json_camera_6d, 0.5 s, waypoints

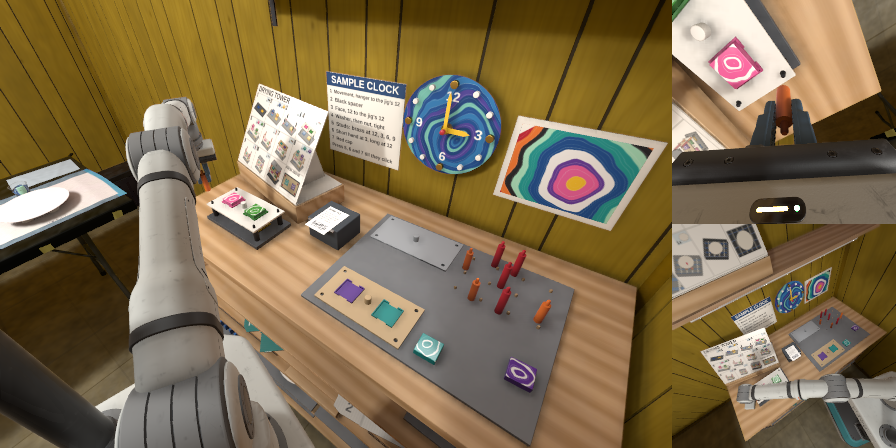R -414 -143 1003, -2 67 75, -93 26 -25, 16. Camera 660, -4 -78 -63
{"arm": {"position": [-0.414, -0.143, 1.003], "rotation": [0.358, 0.701, -0.617, -0.934, 0.256, -0.251], "gripper": 0.016}}

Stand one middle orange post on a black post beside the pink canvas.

{"arm": {"position": [-0.414, -0.139, 1.007], "rotation": [0.355, 0.706, -0.613, -0.935, 0.252, -0.251], "gripper": 0.000}}
